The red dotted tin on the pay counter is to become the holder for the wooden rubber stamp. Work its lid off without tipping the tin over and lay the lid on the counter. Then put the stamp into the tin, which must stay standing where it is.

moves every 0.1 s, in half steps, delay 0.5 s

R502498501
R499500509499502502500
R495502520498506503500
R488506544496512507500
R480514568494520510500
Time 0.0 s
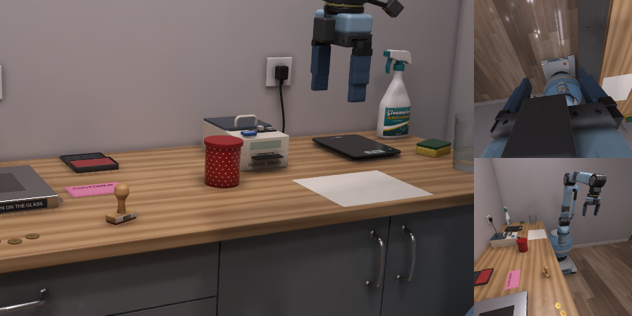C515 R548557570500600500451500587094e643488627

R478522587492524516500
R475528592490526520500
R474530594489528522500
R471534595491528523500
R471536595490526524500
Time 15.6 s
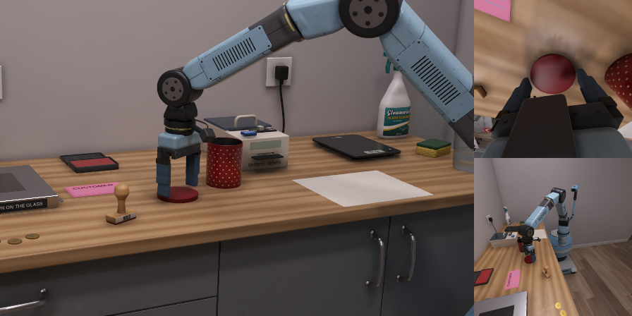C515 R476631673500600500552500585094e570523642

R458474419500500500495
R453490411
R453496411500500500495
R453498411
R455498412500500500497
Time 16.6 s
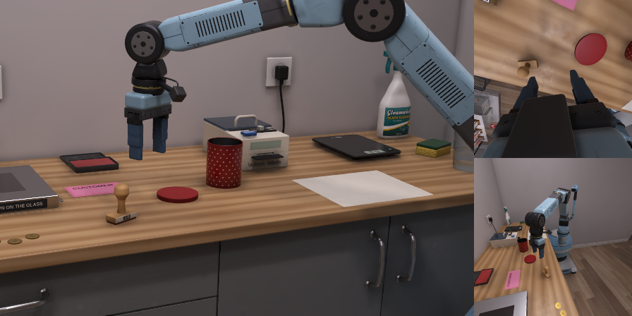C515 R461607645500600500552500585067e568525630

R497496493
hold
hold
hold
R502498501
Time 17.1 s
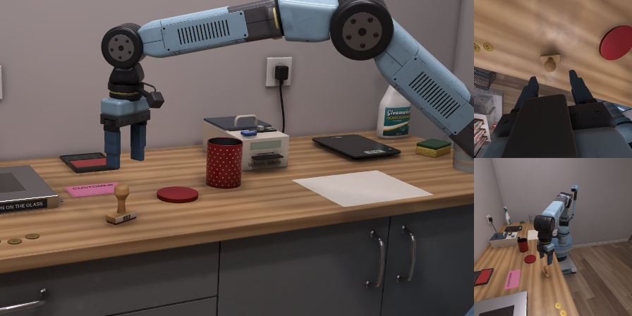C515 R453607630500600500552499585064e563532624

hold
R502502501
R499510502
R499526502
R498542503
R498550503
R499550502
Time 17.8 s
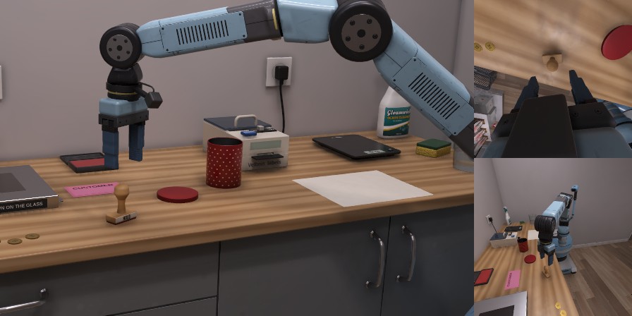C515 R452607629500600500552500585064e562532624

R500540500497498501500
R502530501
R502518501500500500500
hold
R502498501
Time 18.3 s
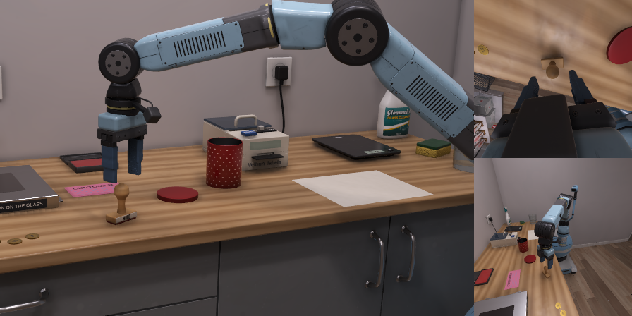C515 R452616630500600500552500585064e560535624

hold
R502496501500500500460
R502496501500500500460
R502496501500500500460
R500496500500500500460
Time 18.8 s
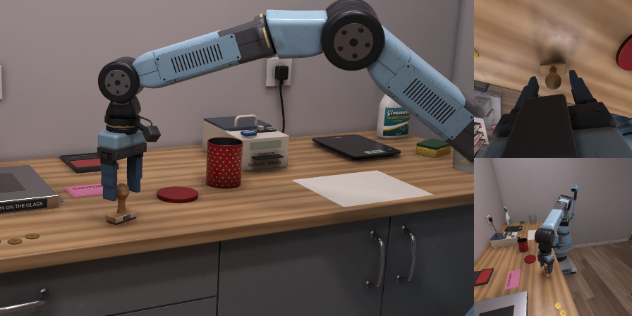C515 R451623630500600500551500586064e559536624

R500496500500500500460
R502496501500500500460
R502496501500500500467
hold
hold
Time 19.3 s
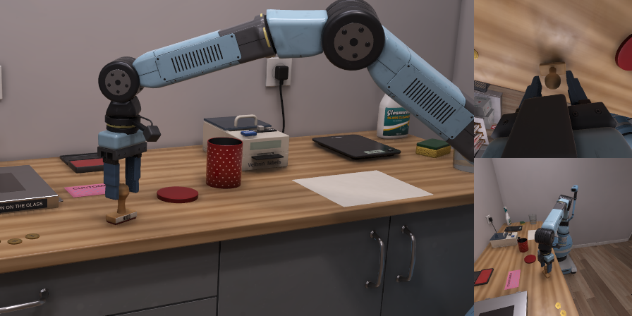C515 R452623630500600500551500586047e559536624

hold
R502486501
R502472501
R504446505
R507428511
R520414529
R530414546
